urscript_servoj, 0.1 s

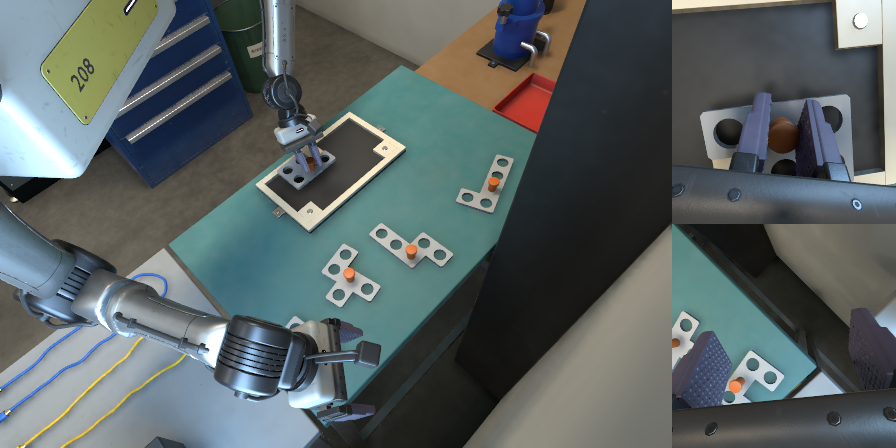R joints -21 -9 11 125 13 -72 149, 346 -233 209, 55 15 -82, 26 -97 0, 94. L joints 22 60 -107 104 -41 -24 -98, 170 270 56, 31 -44 -84, -81 -59 0, 23. Torso joints 628. Base. Camera 420 -377 820, -18 52 -83, 98 14 -12
servoj([-0.3672, -0.1627, 0.1923, 2.1848, 0.2266, -1.2594, 2.6069]) # right
rq_move(0) # right
servoj([0.3871, 1.0403, -1.8718, 1.8101, -0.7235, -0.4182, -1.7098]) # left
rq_move(193) # left
set_torso([0.628])
set_base([0.000, 0.000, 0.0000])

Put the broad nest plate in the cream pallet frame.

servoj([0.4003, 1.0361, -1.8867, 1.8105, -0.6981, -0.4297, -1.7289]) # left
rq_move(255) # left
set_base([0.000, 0.000, 0.0001])
